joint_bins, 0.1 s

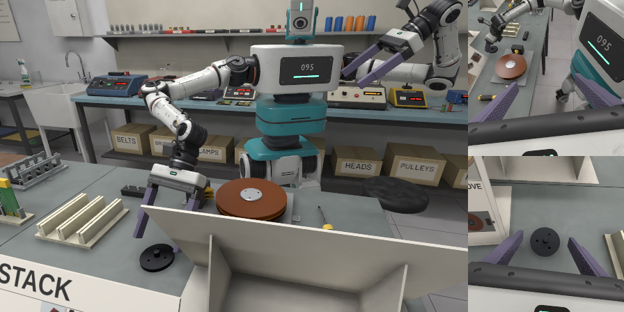R joints 53 72 -63 96 41 -64 -110, 558 -542 48, 51 -39 -77, -60 -80 0, 102. L joints 84 43 -47 107 -50 90 -26, 336 57 354, -27 -70 -66, -96 26 11, 128. Torso joints 386. Base. Camera 1046 -474 463, -89 20 -41, 22 97 -1

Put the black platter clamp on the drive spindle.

126 125 127 123 126 132 128 203 128 128 128 128 128 128 128 255 128 128 128 128
